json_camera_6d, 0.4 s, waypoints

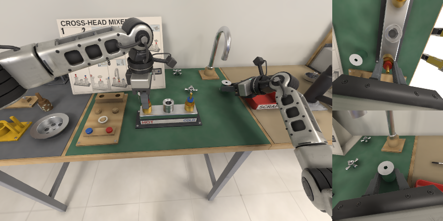R 274 -103 632, -44 -10 89, 85 -36 38, 39. L -68 -29 481, 0 72 70, 0 70 -72, 25. Base. Head -1 44. Camera 398, 0 -72 -69
{"right": {"position": [0.274, -0.103, 0.632], "rotation": [-0.286, -0.928, -0.239, 0.853, -0.360, 0.378], "gripper": 0.039}, "left": {"position": [-0.068, -0.029, 0.481], "rotation": [1.000, -0.003, 0.001, 0.003, 0.696, -0.718], "gripper": 0.025}, "base": [0.000, 0.000, 0.000], "head": [-0.018, 0.767]}

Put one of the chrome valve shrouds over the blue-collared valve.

{"right": {"position": [0.275, -0.103, 0.632], "rotation": [-0.287, -0.928, -0.239, 0.853, -0.361, 0.377], "gripper": 0.030}, "left": {"position": [-0.068, -0.028, 0.480], "rotation": [0.639, 0.533, -0.555, -0.769, 0.445, -0.458], "gripper": 0.015}, "base": [0.000, 0.000, 0.000], "head": [-0.018, 0.767]}
